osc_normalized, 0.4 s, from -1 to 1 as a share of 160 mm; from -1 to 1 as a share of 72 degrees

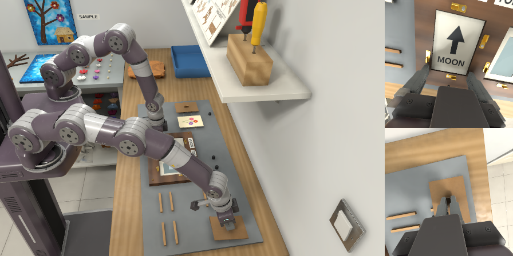R 643 -381 838, 30 -2 -95, -3 -100 1, 11. L 430 63 841, 1 2 -100, 0 -100 -2, 94. Base. Camera 398 -914 1709, 15 77 -62, 99 -16 3

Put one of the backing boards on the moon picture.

[0.000, 0.000, 0.000, 0.000, 0.000, 0.000, 0.85, 0.035, -0.008, 0.078, 0.000, 0.000, 0.000, 0.04, 0.000, 0.000, 0.000]
